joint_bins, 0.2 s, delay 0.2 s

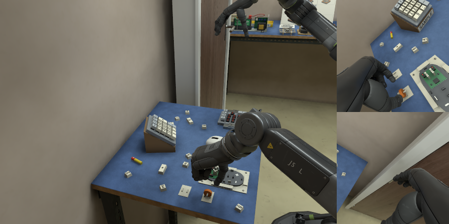R joints 130 43 -80 96 -95 99 -124, 508 -203 305, 1 0 -100, 100 -10 1, 96, tips 15 -12 123, 21 106 124, 4 106 125, -13 107 122, -28 104 102. L joints 90 83 -73 121 72 -68 37, 461 352 62, 0 -1 -100, -100 7 0, 17, tips 15 -24 124, 16 -69 125, 6 -43 74, -10 -40 66, -22 -39 60. Torso joints 202. Base. Camera 355 844 560, 34 -80 -50, -93 -36 -5

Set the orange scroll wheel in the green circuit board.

128 128 128 128 128 128 128 255 128 128 128 128 128 128 128 128 128 128 128 128 128 128 128 128 128 128 128 128 128 128 46 128 128 128 128 128 128 128 128 128 128 128 128 128 128 128 128 128 128 128
